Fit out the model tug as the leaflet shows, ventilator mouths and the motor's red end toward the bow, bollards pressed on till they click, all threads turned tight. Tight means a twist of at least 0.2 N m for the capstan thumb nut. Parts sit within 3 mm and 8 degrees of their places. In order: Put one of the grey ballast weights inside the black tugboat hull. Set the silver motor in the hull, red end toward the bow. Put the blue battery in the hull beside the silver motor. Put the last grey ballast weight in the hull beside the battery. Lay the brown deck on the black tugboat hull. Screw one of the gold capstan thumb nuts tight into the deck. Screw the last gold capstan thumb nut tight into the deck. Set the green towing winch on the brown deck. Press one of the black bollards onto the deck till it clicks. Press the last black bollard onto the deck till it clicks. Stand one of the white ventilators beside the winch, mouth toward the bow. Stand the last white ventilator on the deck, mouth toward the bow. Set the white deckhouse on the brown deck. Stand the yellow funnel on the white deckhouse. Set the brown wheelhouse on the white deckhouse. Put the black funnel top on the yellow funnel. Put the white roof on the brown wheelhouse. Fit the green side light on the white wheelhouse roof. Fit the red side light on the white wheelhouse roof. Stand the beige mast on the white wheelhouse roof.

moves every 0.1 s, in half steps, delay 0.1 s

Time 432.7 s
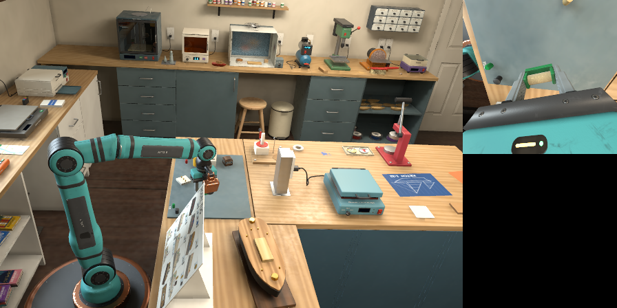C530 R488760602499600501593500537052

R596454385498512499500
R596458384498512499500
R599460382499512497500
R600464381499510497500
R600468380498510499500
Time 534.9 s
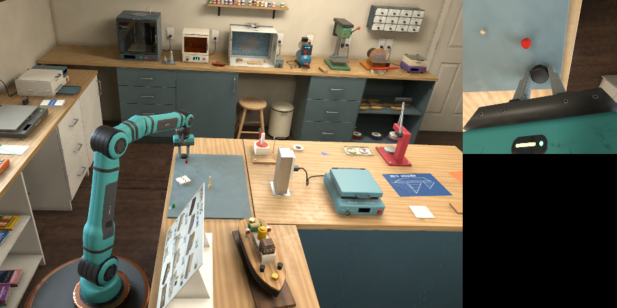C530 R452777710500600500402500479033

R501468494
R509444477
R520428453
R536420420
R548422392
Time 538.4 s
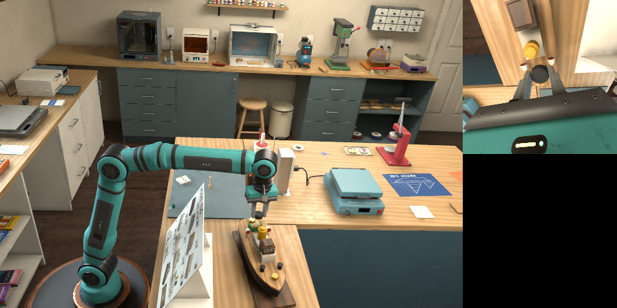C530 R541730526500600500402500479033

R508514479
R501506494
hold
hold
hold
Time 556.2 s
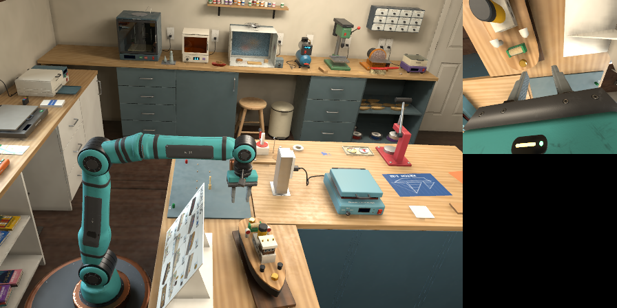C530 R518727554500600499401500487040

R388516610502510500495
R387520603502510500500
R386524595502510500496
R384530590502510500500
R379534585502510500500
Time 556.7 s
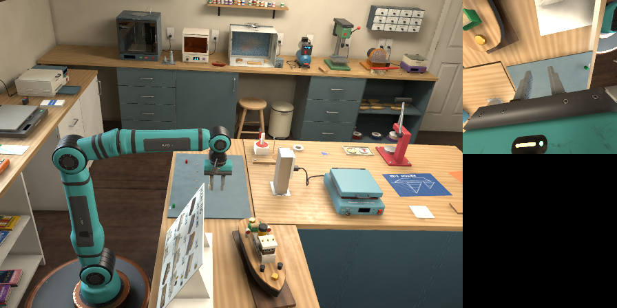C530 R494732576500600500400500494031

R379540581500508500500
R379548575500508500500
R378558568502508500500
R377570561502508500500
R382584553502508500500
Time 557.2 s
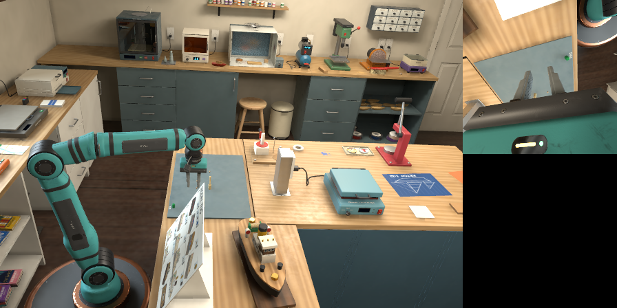C530 R471742591501600499400501500031

R390596544502506502500
R412604531502504502500
R437604522
R464586511
R482562505
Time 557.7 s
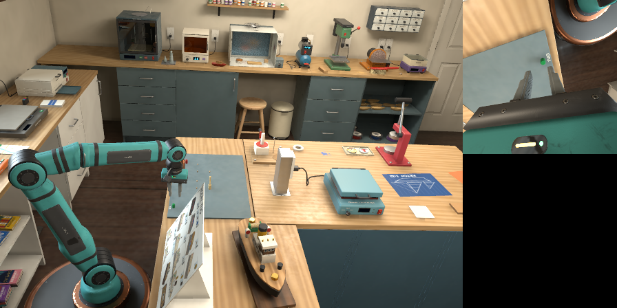C530 R452763599500600500400500503031

R492534502
R496516500
hold
hold
hold
hold
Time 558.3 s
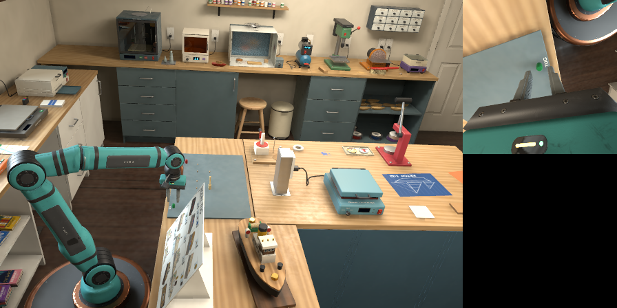C530 R451769599500600500400500503031

hold
R498498498
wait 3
R498510500
R498520500
R500532500
R500534500
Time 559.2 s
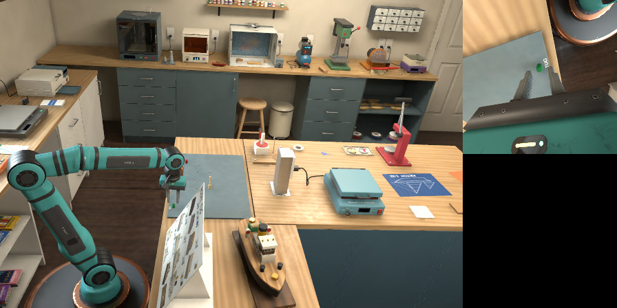C530 R451771599500600500400500503031

R498530500
R498522500
hold
hold
R498500500
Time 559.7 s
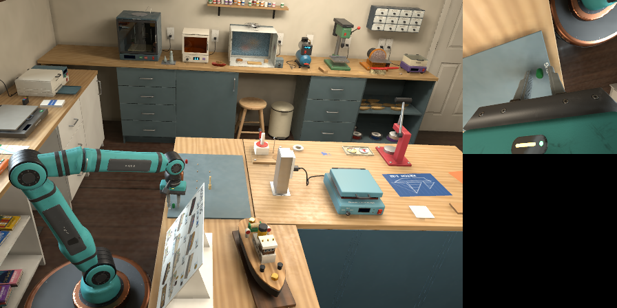C530 R451777599500600500400500503031

R498498500500502500478
hold
hold
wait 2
R498498498500498498496
hold
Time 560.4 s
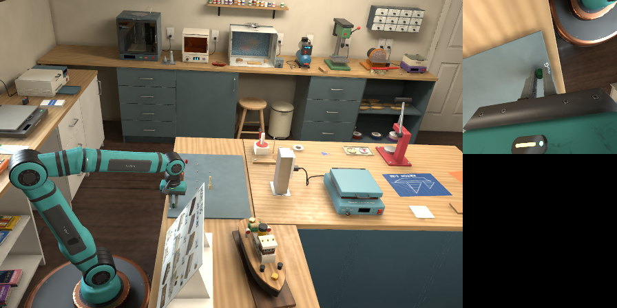C530 R451777599500600500400500504013

R498498500500500500500
hold
hold
hold
R498486498
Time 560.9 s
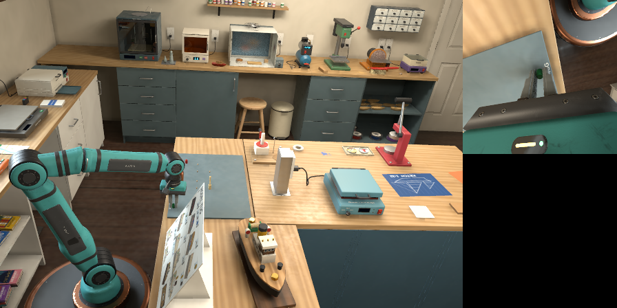C530 R451777599500600500400500504013

R498468498
R504442498
R514420495500502500500
R539398486500508500500
R563386475500514500500
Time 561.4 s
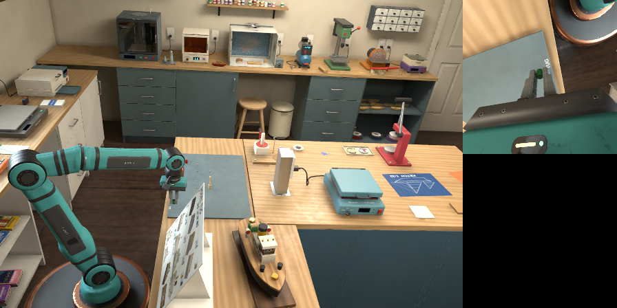C530 R452769599500600500400500504013

R586388461500520500500
R603396452498524500500
R614410442498530498500
R620420432498532498500
R618432423498534498500
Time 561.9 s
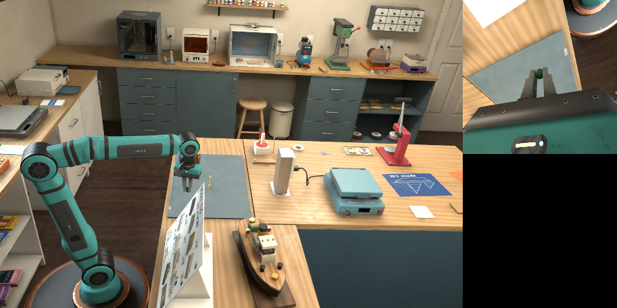C530 R472745589500600501402500521013

R616440418498534499500
R614450412498536501500
R614454407500538500500
R612460400500538500500
R611464394499540498500
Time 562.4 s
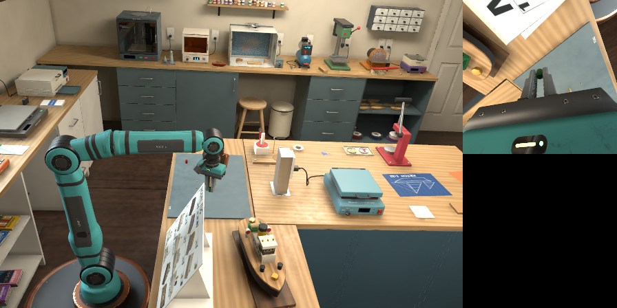C530 R495734574499600501410499543013

R608470386497538499500
R604474380497538499500
R600478375497538500500
R596482373499536498500
R588486368499534499500
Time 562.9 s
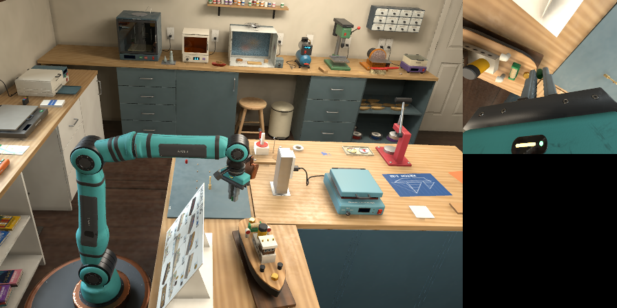C530 R520727548500600501427499569013

R582492364499530499500
R577498359499528499500
R570504360497524500500
R557512370497518500500
R543518388498512499500
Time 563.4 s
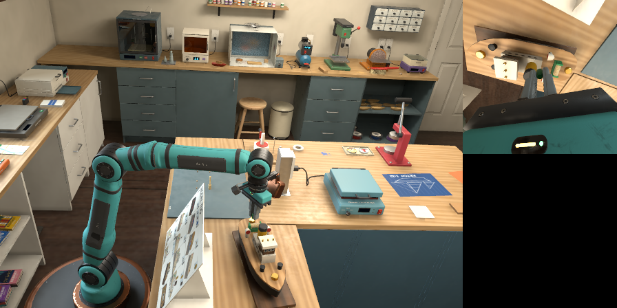C530 R535726522500600501442499582013

R526524421
R513524454
R506518480
hold
hold
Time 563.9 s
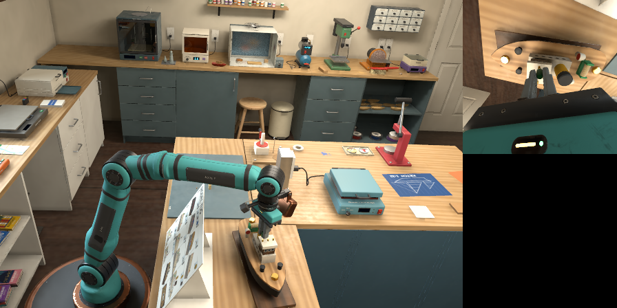C530 R542731505500600500447500585013

hold
R496498502
hold
R496500502
R499504502
R499508502
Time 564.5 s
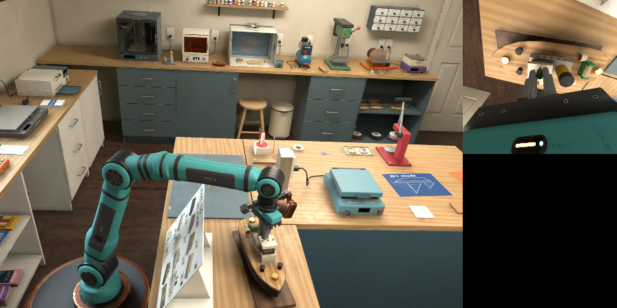C530 R542732505501600500447500584013

R499510502
R498512503
R496512502
R498512503
R499512502
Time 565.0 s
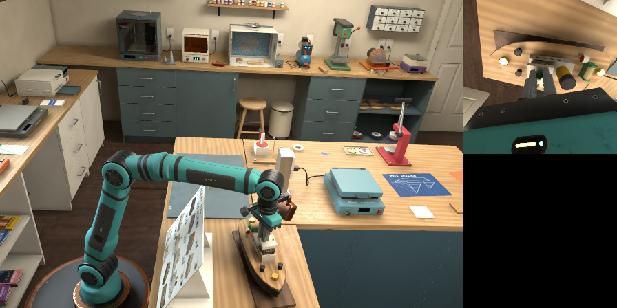C530 R542735505500600500447500584013

R499512502
hold
hold
hold
R496500502499500502510
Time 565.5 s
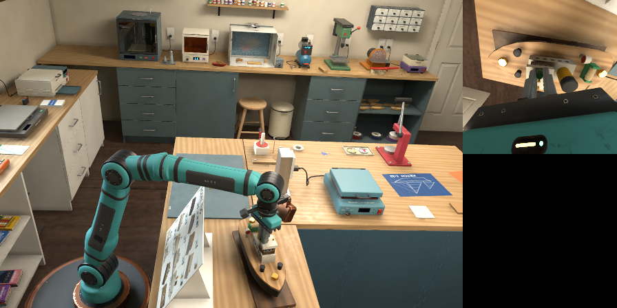C530 R542736505501600500447500584013

R496498502
hold
hold
hold
R499496502
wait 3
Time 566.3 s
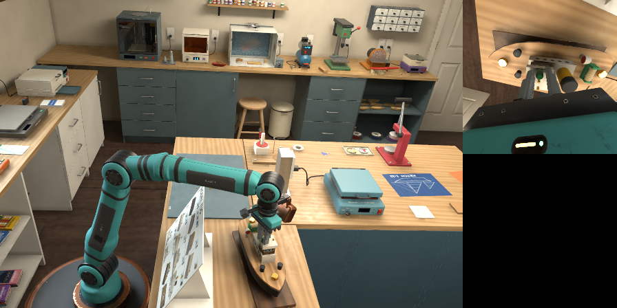C530 R542736505500600500447500584023

hold
R498496503
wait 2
R496480502
R497466505
R493456512
R488460526
R474472552
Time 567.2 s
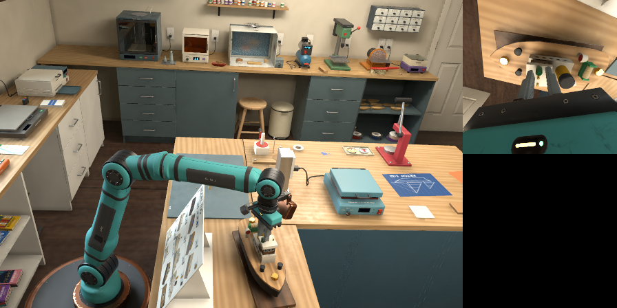C530 R541731506500600500447500584023

R463482581
R449492610
R441498631
R436504642
R434508645
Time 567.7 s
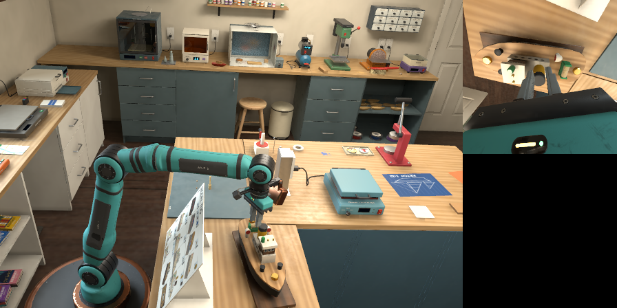C530 R534729523500600499447501584023

R434510645
R434512645503500499503
R434514645
R434516645
R434518645
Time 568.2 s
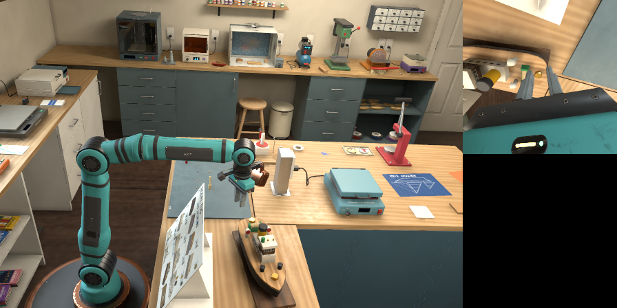C530 R520732554500600499446501584026

R434518645
R432520644
R432520644
R435522644
R435522644502500501503
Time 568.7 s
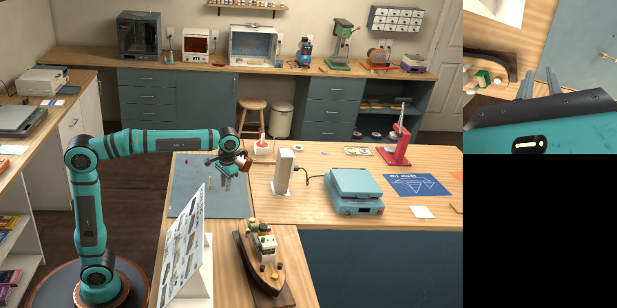C530 R507736584500600499446501584026

R435524644
R435524644
R435524643
R435526643
R435526643
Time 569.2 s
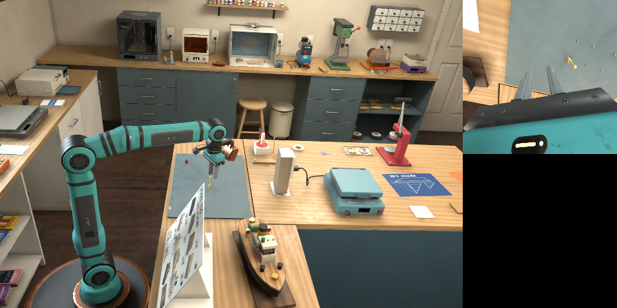C530 R492742618500600499446501584029

R435528643
R435530643
R436532642
R436534642
R436534642
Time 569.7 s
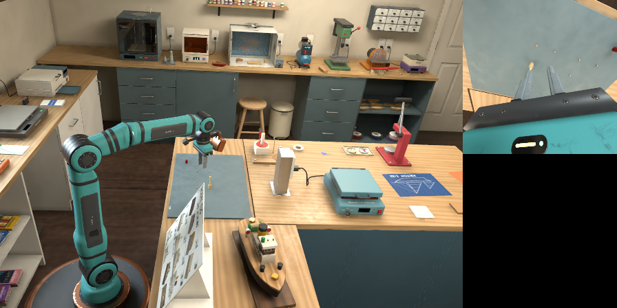C530 R478749649500600499446501584029

R436536642
R437540640
R436542637
R439546637
R444550626
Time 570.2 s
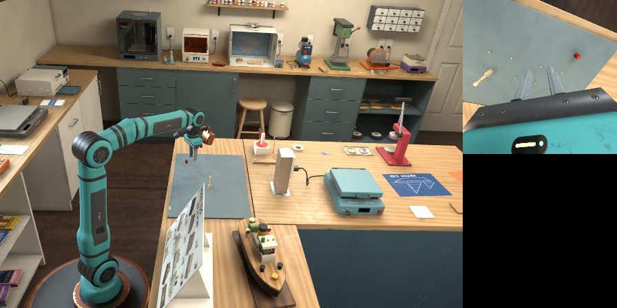C530 R465757678500600499446501584029

R451554606
R467550574
R480542542
R491526518
hold
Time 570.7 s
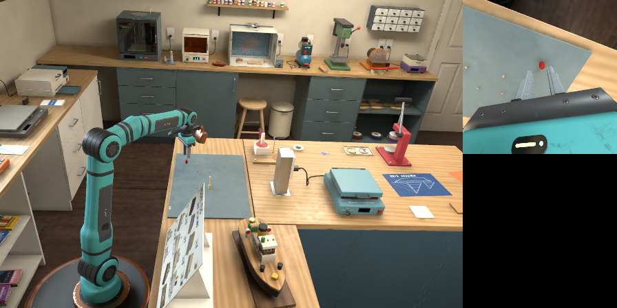C530 R457767696500600500446500584029

R497502501
hold
hold
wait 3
R500498496
hold
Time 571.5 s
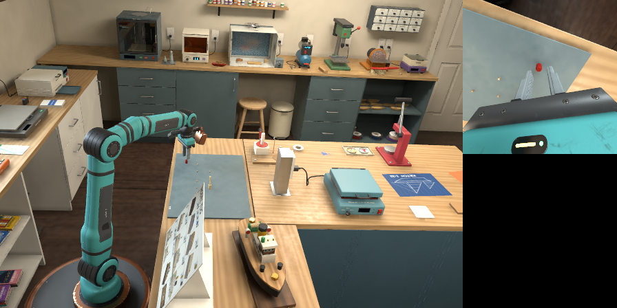C530 R457769697500600500446500584029

hold
hold
hold
R498514496
R498532496
R499540497
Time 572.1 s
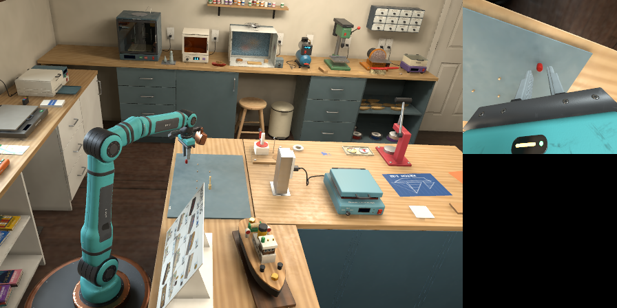C530 R457771696500600500446500584029

R498536499
R498522499
hold
hold
R498498499500500500480
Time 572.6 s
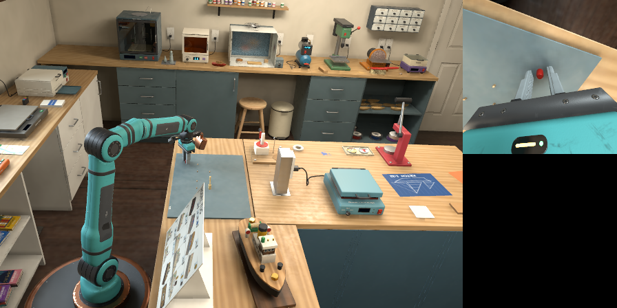C530 R457777696500600500446500584029

hold
hold
hold
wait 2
R499484497
R499472494
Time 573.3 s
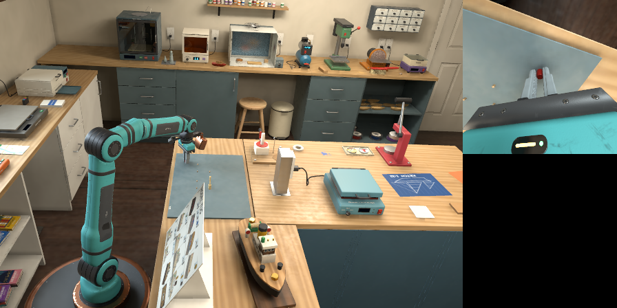C530 R457777697500600500446500584013

R506460480
R515456462
R531452432
R546448406
R556446382
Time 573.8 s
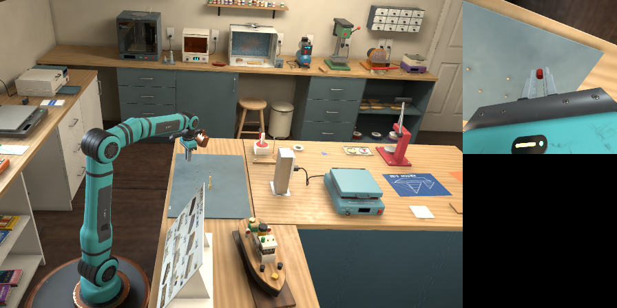C530 R462768687499600500447499584013

R563446372
R564448365
R566450362
R567452360
R567454360
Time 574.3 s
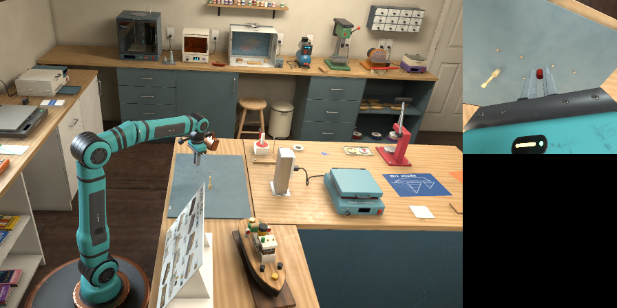C530 R474758662499600501447499584013

R567456360
R567458360
R567458360
R567458360
R567458360
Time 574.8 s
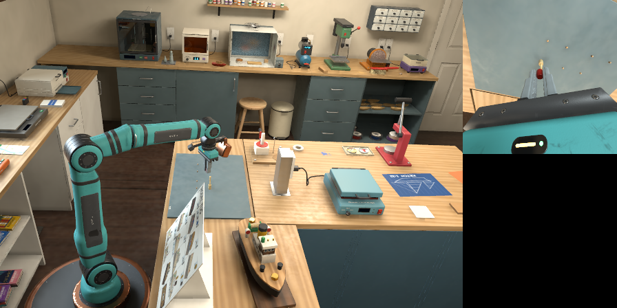C530 R489750633499600501447499584013

R568460359
R568462359
R568462359
R568464359
R568464359
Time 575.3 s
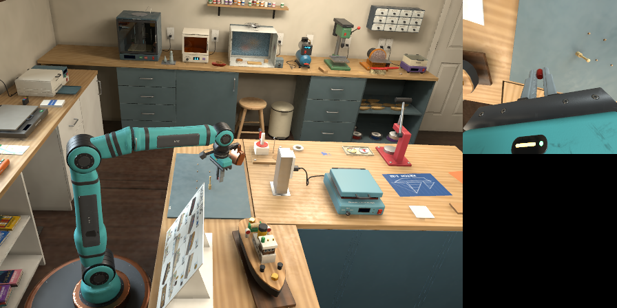C530 R505741600499600501446499584013

R570466360
R570466360
R568468359
R569468357
R569470357
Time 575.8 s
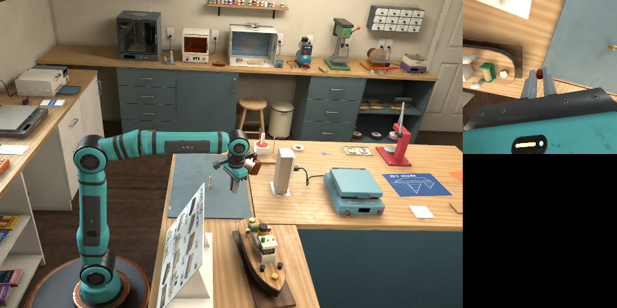C530 R518735574500600501447499584013

R571472358
R571474358
R571476358
R569476357
R568480359498500499500
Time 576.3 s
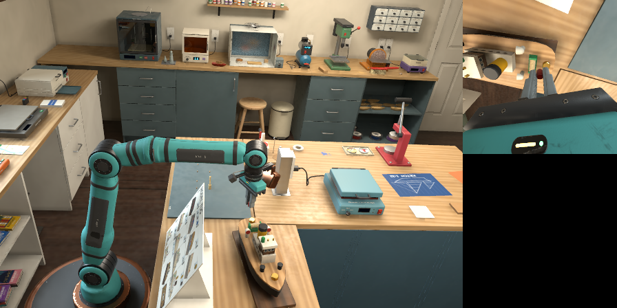C530 R533729544500600501447499584013

R568484359
R569490361
R562500373
R551510393
R534518427
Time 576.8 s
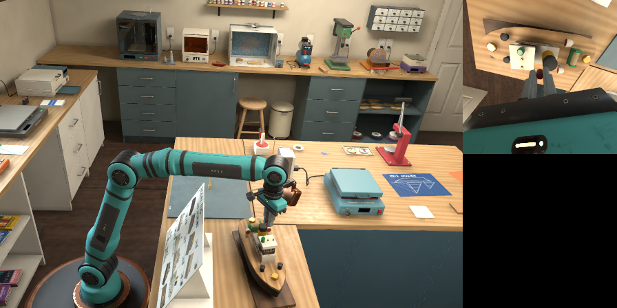C530 R549728512500600501446499584013

R518522460
R507518485
hold
hold
hold
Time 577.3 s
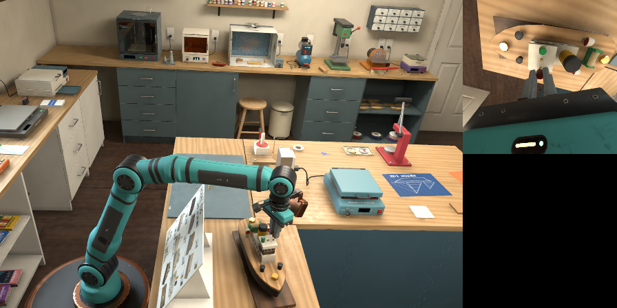C530 R552731507500600500446500584013

hold
hold
hold
R497496505
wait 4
R498500503
R498504503
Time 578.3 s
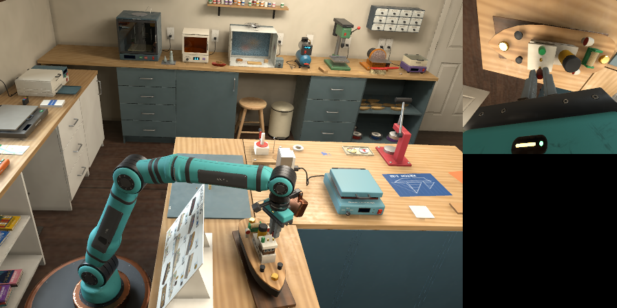C530 R552731507500600500446500584013

R498508503
R499510502
R499512502
R497512501
R496512502
